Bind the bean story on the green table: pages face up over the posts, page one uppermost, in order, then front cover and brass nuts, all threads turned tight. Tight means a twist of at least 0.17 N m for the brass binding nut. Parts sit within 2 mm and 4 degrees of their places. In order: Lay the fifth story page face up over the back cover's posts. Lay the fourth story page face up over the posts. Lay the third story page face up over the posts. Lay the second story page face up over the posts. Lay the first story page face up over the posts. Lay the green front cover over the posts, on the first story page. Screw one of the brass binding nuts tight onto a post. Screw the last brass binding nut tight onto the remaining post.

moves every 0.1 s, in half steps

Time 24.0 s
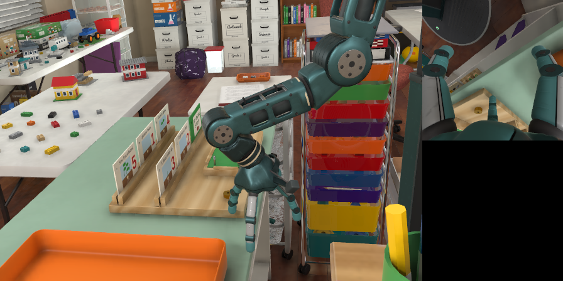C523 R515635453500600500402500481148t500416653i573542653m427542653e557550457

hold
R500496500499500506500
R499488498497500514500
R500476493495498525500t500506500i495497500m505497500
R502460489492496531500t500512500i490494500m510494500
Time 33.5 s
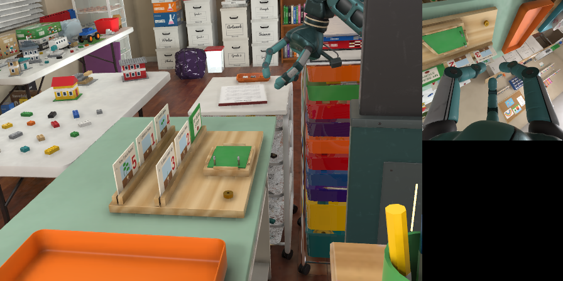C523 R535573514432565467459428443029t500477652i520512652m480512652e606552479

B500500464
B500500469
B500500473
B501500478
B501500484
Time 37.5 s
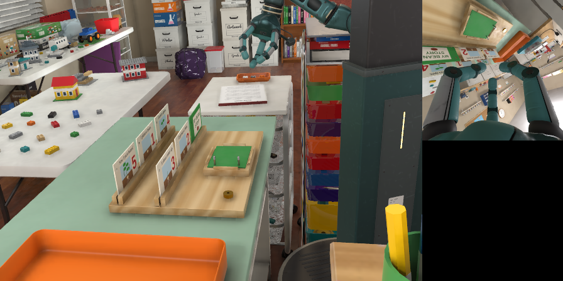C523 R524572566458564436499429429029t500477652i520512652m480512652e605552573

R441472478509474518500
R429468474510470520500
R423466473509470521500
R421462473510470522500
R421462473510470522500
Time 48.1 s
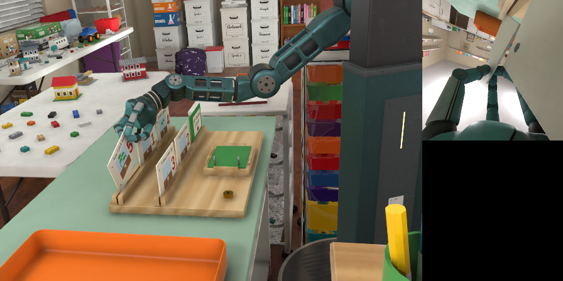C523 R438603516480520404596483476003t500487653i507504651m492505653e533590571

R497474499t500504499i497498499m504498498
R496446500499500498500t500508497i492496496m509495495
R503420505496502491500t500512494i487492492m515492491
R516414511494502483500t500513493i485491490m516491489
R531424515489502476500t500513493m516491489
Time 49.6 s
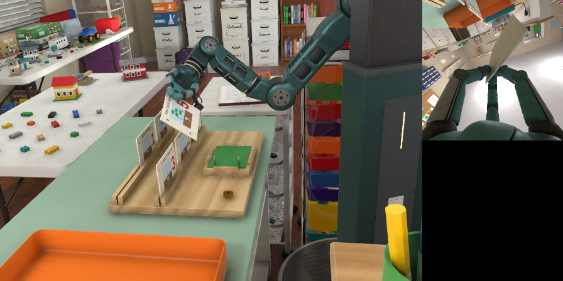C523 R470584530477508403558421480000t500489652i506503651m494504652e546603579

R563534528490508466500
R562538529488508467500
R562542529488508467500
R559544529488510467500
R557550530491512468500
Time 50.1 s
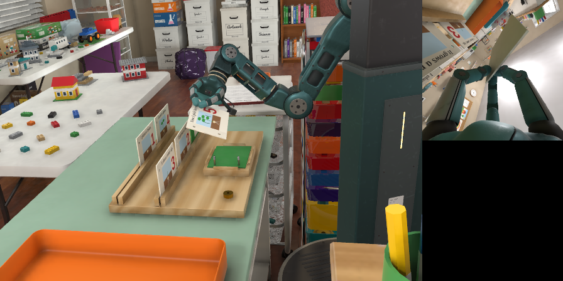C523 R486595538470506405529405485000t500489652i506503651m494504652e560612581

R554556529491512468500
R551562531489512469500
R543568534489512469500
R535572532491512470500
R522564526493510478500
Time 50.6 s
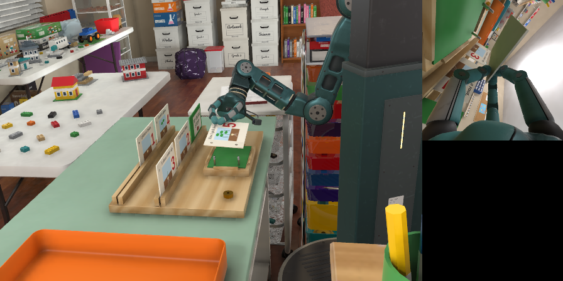C523 R497613547461507408500400492000t500489652i506503651m494504652e576619582

R510550520496506486500
R502528511
hold
hold
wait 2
R499510503499500498500
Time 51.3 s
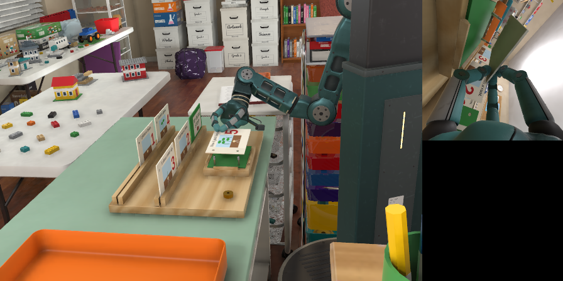C523 R498618549459508409496400493000t500489652i506503651m494504652e579620581

R499518506500498496500
R499514506
R499506503503498498500
R500502500504500500500
R499502498504500500500
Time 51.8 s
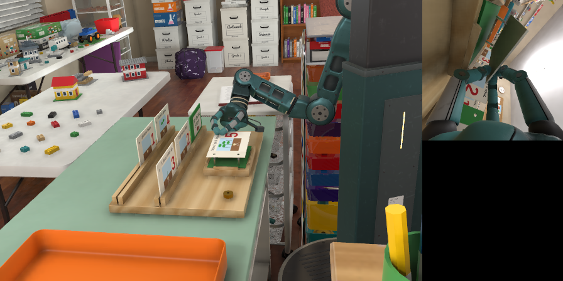C523 R498621550461510409494401492000t500489652i506503651m494504652e578620582

R499502498504500500500
R500502500506500498500
R500500500506500498500
R501500497506500498500
R499500498506500498500
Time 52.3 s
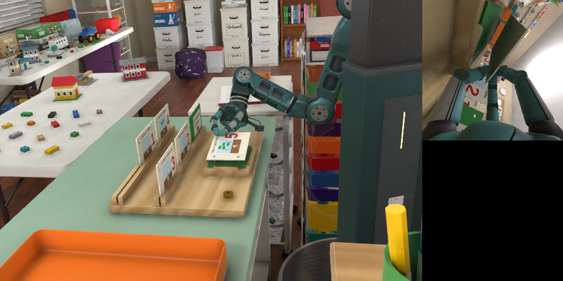C523 R498621549461515409493401487000t500489652i506503651m494504652e578619581

R500500500506500498500
hold
hold
R501500502502500499500t500510495i489494493m512493492
R500500504504500500500t500503499i496498498m504498498
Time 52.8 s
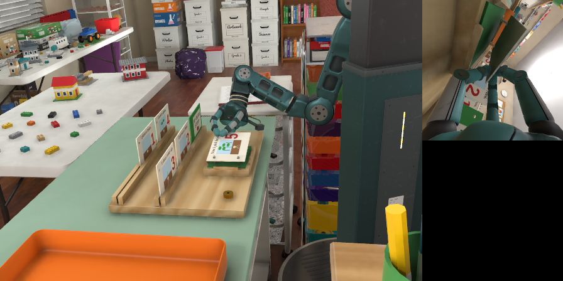C523 R498621550461518410492402483000t500489652i506503651m494504652e577619581

R500500507504500500500t500499500i501500500m499500500
R502502511504500500500t500499500i501501500m499501500
R503504512504500500500t500499499i502501499m499501499
R504506514504500500500t500498499m498501499
R503508515505500497500i502501500
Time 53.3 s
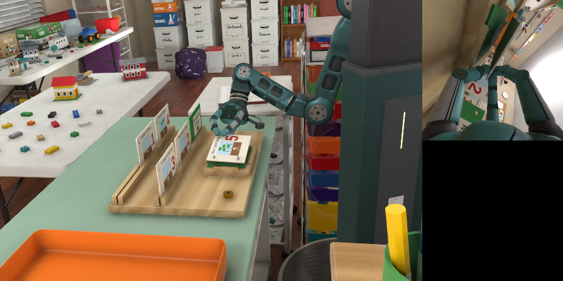C523 R498622552461522411492403479005t500486652i508504651m491505652e577619582

R503508515505500497500m498501500
R501506513
R503506512
R504506514
R504504514
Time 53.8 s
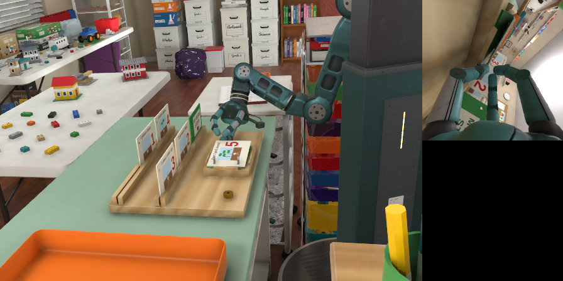C523 R499624556461525411490403477009t500484652i509505651m490506652e577619583

R504502509i502501500m498501500
Rt500501501i503502501
Ri503502501m498501501
Rt500501500
R497496499501500502500t500498500i504502501m497502501
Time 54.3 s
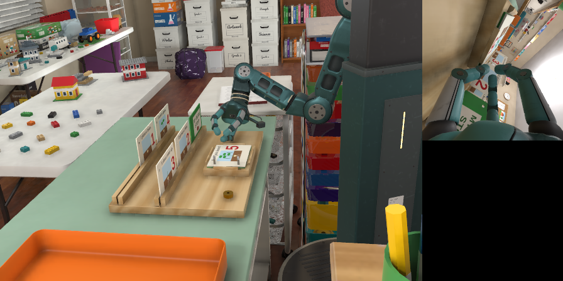C523 R499625557461525411490403477012t500485653i512507652m488507652e577619583

R494478499504498509500t500492500i508505500m492504500
R489456498506498517500t500492500
R482444505509496525500
R476442515509496530500
R475446523512494533500t500499500
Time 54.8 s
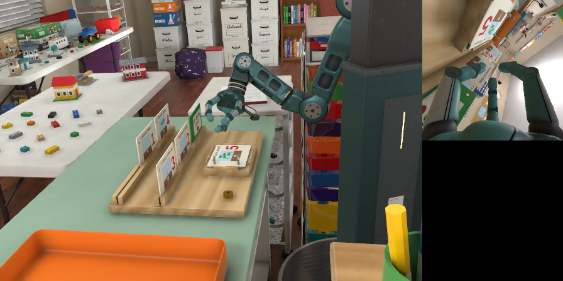C523 R496614558460524412507405471029t500477652i519511652m480511652e573618585

R475450531514494534500
R473458536516494532500
R473462539516494532500
R472466542518494531500
R472468544519494530500
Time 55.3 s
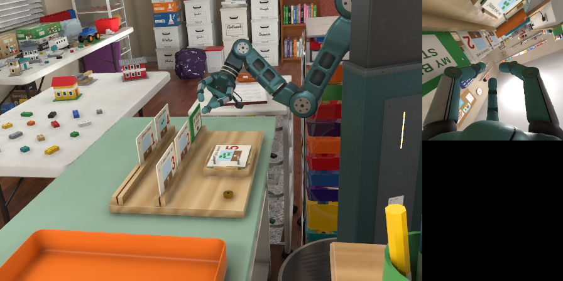C523 R489603568458524413537416459029t500477653i520511652m480512652e567615590

R469472548521492529500
R470476550523490528500
R470478550523490525500
R469480551524488523500
R470482553526486522500
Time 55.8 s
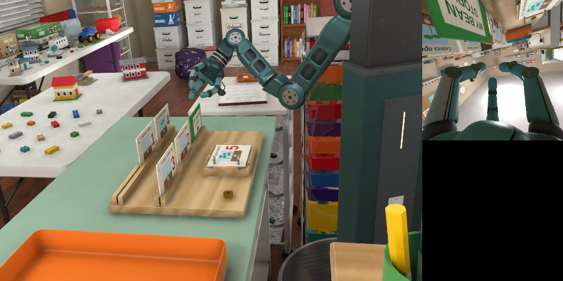C523 R480596581459532415559438448029t500477653i520511652m480512652e559609597

R470484553527484520500
R469488551528482518500
R469490551527482516500
R469494551526480514500
R469496548526478514500
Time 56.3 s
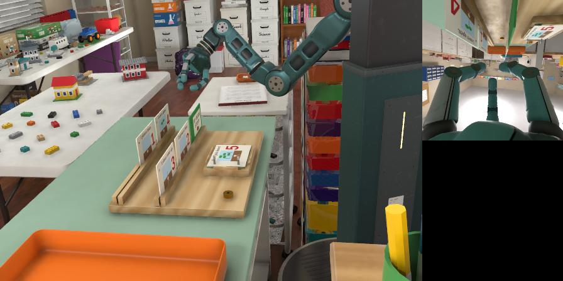C523 R472594595468547418577462448029t500477653i520511652m480512652e550599605

R468500547525478513500
R469504544525476513500
R468510542524476511500
R468516539524476511500
R466532532521478510500
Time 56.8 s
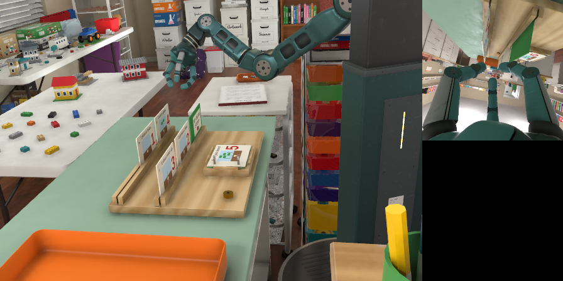C523 R464596607480561424590481461029t500477653i520511652m480512652e541587612

R465544523517480508500
R471550507509488503500
R481544493
R492528491
R500510496501502502500
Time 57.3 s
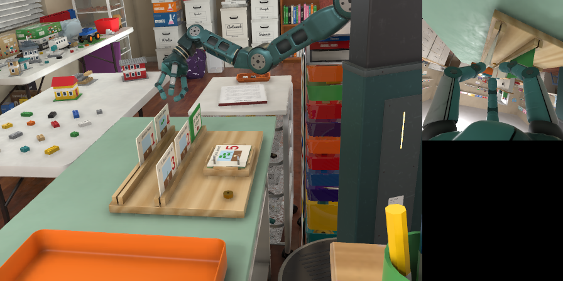C523 R458607608485567427594487469029t500477653i520511652m480512652e538583612

hold
hold
hold
hold
R497512488t500502499i498499499m502499499
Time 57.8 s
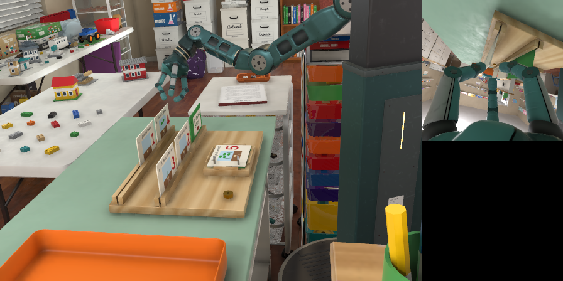C523 R458607608484567427594488468029t500477653i520511652m480512652e538584612

R494522475
R492528469i499500500
R492526472i499500500
R493524474t500503501i498499501m503498501
R493522478i497498501
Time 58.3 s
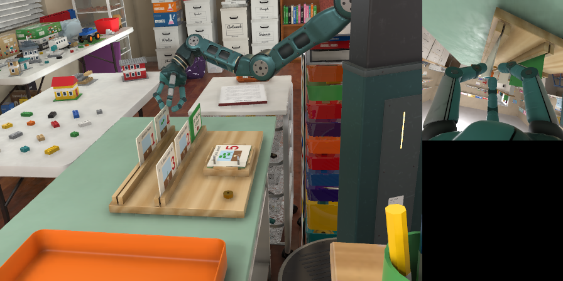C523 R456614601484567427594487468024t500480652i518510652m482510652e539587608

R497512488t500501501i499500501m501500501
R500504496t500502499i497499499m502499499
Rt500501500i499499500m501499500
R500500500t500503500i497498500m503498500
Rt500504500i496498500m504498500
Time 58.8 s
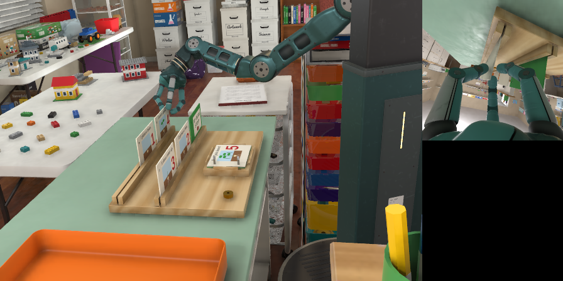C523 R456615600484567427594487468018t500483652i515509653m485509653e539588606

Rt500505500i496498500m504497500
Rt500505500i496497500m505497500
Rt500505500i496498500
Rt500500499i496497500m505497500
Rt500499500i495497500m506497500
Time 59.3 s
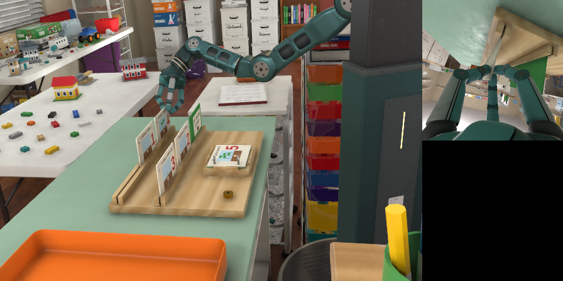C523 R456615600484567427594487468007t500486653i509505653m490506653e539588606

hold
Ri495497500m506497499
Rt500503499i498499499m503498498
R501500502i499499498
R501498509t500505499i497499498m504497497
R503496515
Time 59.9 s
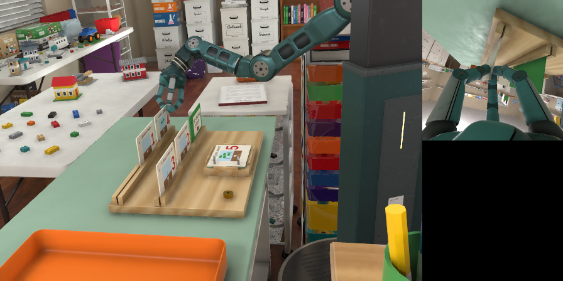C523 R456615601484567427594487468003t500487653i507504652m493504653e539588607

R503490512493500500500
R501486502485500503500
R499480491477500505500
R497478485471500507500
R495478482468500506500
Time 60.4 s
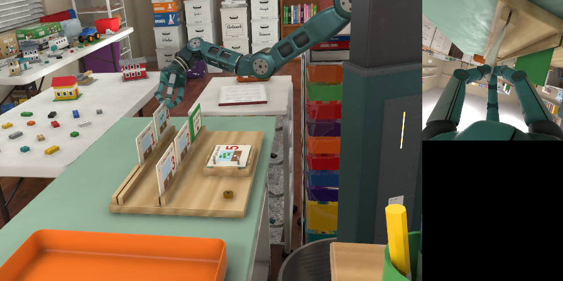C523 R456610599482552416595485471003t500487653i506504653m492504653e539586610

R497478481470500505500
R496480483473500506500
R497482485474500507500
R498484489475500506500
R499486491476502503500
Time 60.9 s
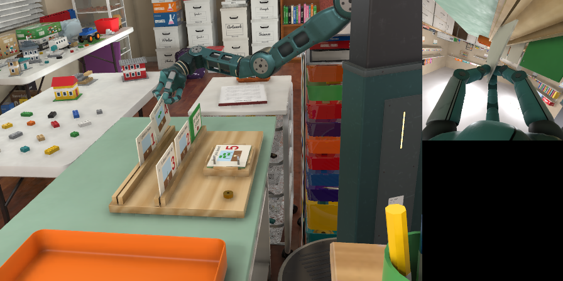C523 R455605595480529406595484475002t500487653i506504653m492504653e539586611

R498486494479500504500
R501490494483500504500
R501494497489500502500
hold
hold
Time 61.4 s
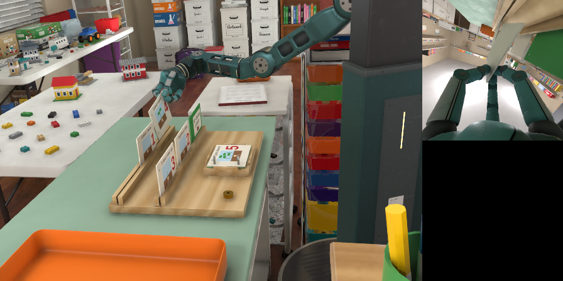C523 R454603594480519404596483476002t500487653i506504653m493504653e540586611

hold
R500480500488500503500
R500460500475500506500
R501456502471500507500
R501464502473500506500
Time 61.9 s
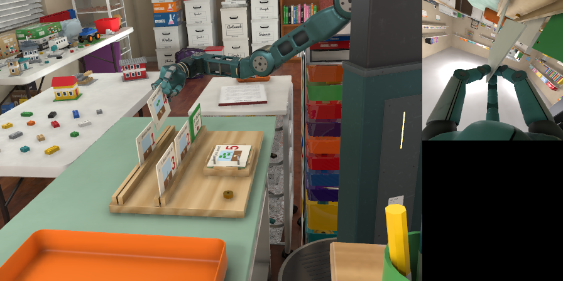C523 R454595594479502402596483479002t500487653i506504653m493504653e539585612

R500478500481500503500
R500492500
hold
hold
R500496500t500506497i494496496m508495495
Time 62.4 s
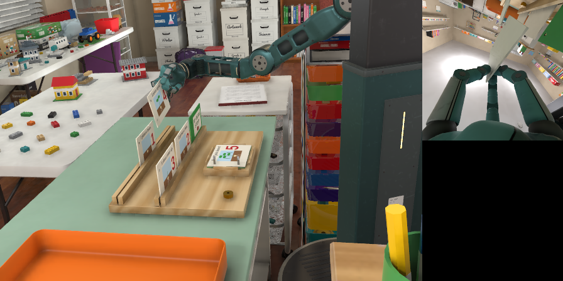C523 R454593594479496402596482480002t500487653i506504653m493504653e539584613

R500494500t500510494i488493492m514492491
R500494500t500514492i483490488m518489487
hold
Ri484491489m518490488
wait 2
R500490500e500492500
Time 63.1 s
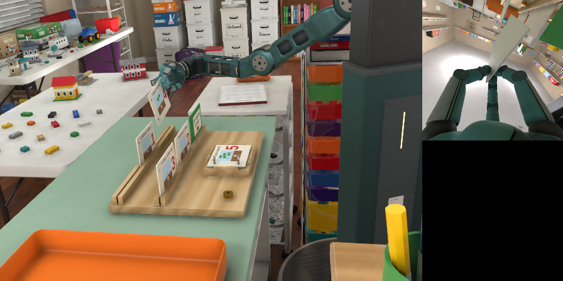C523 R454592594479496402596482480000t500489652i505503652m494504652e539584613

R500478500e500480500
R500470500e500472500
R502478499e500476500
hold
hold
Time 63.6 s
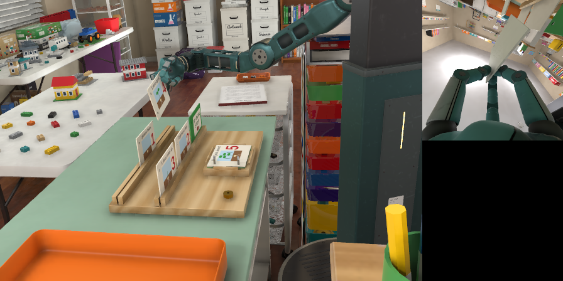C523 R454587594479496402596482480000t500489652i505503652m494504652e539579612

hold
hold
hold
R502474499498500494500
R502450496496498486500
R512446485493498478500
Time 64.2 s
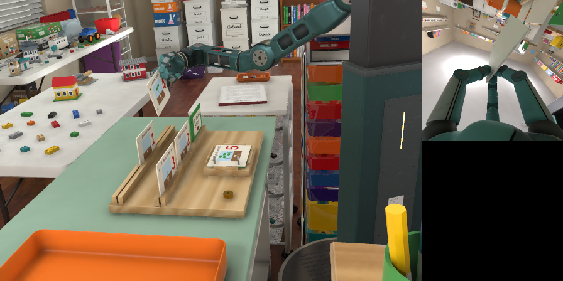C523 R455582594480496402596477481000t500489652i505503652m494504652e539580612

R525454472491496470500
R536472463490496466500
R540484458490496466500
R545498455492498465500
R546506454492498465500
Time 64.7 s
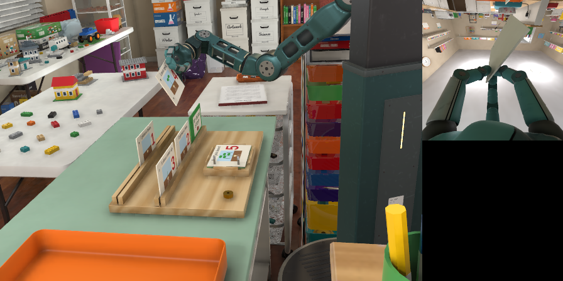C523 R464576584480495402585449486000t500489652i505503652m494504652e545589607

R547514451492498465500
R547520451492498465500
R548526453493500464500
R548528453493502464500
R548532453496502464500
